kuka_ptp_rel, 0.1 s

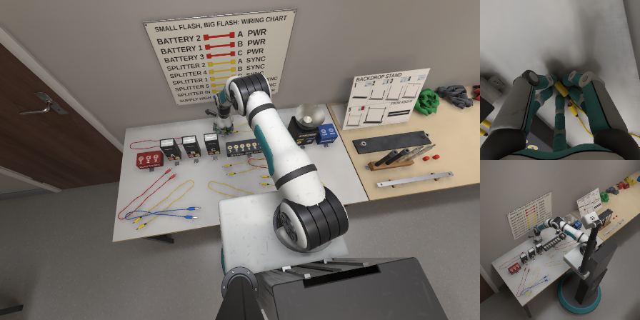R joints -13 77 65 6 37 95, 677 159 777, 0 7 -100, 5 -100 -7, 29, tips 0 -22 147, 20 -6 147, 14 19 147, -13 18 147, -20 -7 147. Torso joints 816. Base. Camera 5 178 1741, 44 -7 -90, -17 -99 0

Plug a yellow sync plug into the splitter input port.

PTP_REL {A1 1.28, A2 -0.17, A3 0.41, A4 5.39, A5 0.15, A6 -5.65}
GRIP(24.0)
SET_thumb({thumb_x 0.0, thumb_y 1.4, thumb_z -0.5})
SET_middle({middle_x -0.1, middle_y -1.2, middle_z 0.1})
SET_ring({ring_x 0.4, ring_y -1.5, ring_z 0.0})
